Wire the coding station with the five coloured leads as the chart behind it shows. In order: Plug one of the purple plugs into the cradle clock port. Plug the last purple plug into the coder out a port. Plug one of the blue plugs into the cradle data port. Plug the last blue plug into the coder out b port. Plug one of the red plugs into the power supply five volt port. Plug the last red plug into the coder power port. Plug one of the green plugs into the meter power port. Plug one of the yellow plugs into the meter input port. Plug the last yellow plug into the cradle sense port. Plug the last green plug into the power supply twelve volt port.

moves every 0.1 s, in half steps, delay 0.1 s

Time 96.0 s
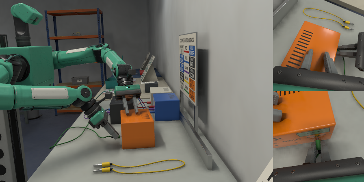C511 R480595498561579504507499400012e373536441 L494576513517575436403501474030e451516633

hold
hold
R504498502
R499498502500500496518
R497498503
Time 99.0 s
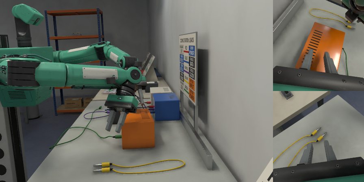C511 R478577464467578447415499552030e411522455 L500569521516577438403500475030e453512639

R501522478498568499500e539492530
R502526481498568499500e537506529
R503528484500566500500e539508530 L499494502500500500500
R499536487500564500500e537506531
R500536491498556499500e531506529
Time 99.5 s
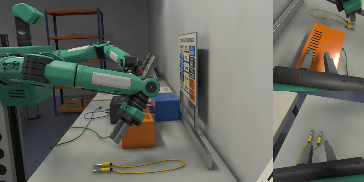C511 R479584458441577476461499592030e419521462 L500569521516577438403500475030e453511639

R498534495499544497500e522518519
R495534496499526497500e517524512
R493530497500512500500
R496518500
R497506501
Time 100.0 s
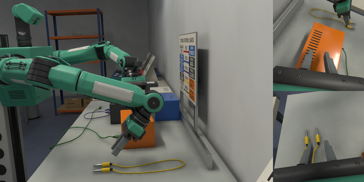C511 R479594456437577493489500599030e423524466 L500569520516577438403500475030e453512639

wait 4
R497496503
hold
hold
hold
R491500500e505498504
R485506500498498499500e504490502
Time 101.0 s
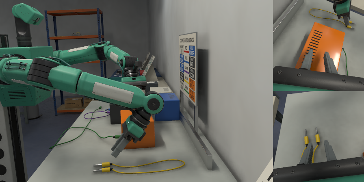C511 R479594456437577493488500599030e423524466 L500569521516577438403500475030e453512639

R475514498e500478500
R469520497500496500500e498478499
R471524496e500490500
R480524496
R488520497
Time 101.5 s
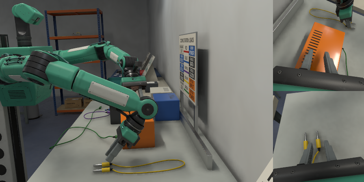C511 R473599455437577491486500599030e422519464 L500569521516577438403500475030e453511639

R493514501
R495508502
R495506502
R496504500
hold
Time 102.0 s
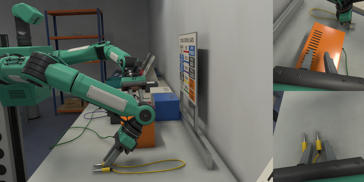C511 R472603455437577491486500599030e421521464 L500569521516577438403500475030e453511639

R499498502500500500470
hold
hold
hold
hold
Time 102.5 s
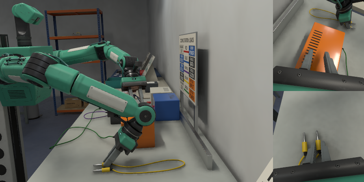C511 R472603455437577491486500599012e421521464 L500569520516577438403500475030e453511639

hold
R496478505500498500500e506484507
R494456508498494499500e504462506
R494442515499474497500
R491444520500454500500e481468489
R489454526500442500500e480476487
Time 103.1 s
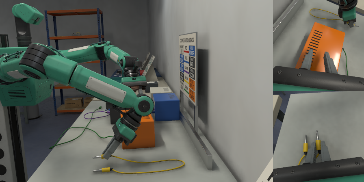C511 R471595456440578483473501596012e420514463 L501569521516577438403500475030e453511639

R491462531499436502500
R492466534499434502500
R493470536500432500500
R492476534500434500500e475496483
R494480534500434500500e477500483
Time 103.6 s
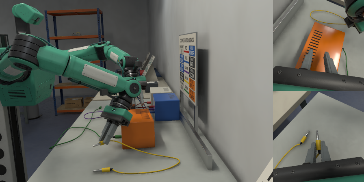C511 R470586464459577451424501565012e413506460 L501569521516577438403500475030e453512639

R496484535500434500500e477502483
R497486538500434500500e474512480
R496492540500434500500
R496496540500434500500
R498496540500434500500e468518477
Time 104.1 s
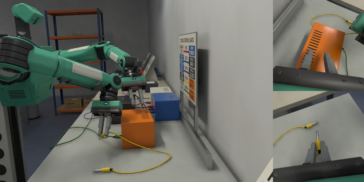C511 R469584474494577436401501511012e405507454 L500569521516577438403500475030e453512639

R497496542500434500500
R496498544500432500500e462526477
R495498546500434500500e458528475
R494498550500434500500e453536473
R495498550500432500500e453534477
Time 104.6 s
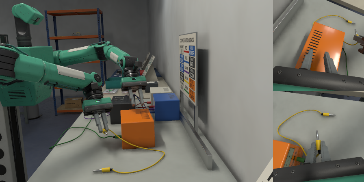C511 R468583485531577444412500452012e396513448 L500569521516577438403500475030e453512639

R493500551500432500500
R492500553501434498500
R490500557501434498500
R490502559500432500500
R490504559500434500500
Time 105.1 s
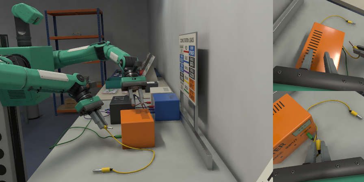C511 R467584499558576471455500411012e382519442 L500569521516577438403500475030e453512639

R492508558502436501500
R496512549502444501500
R499516537500456500500
R503518528500470500500
R506518520500484500500
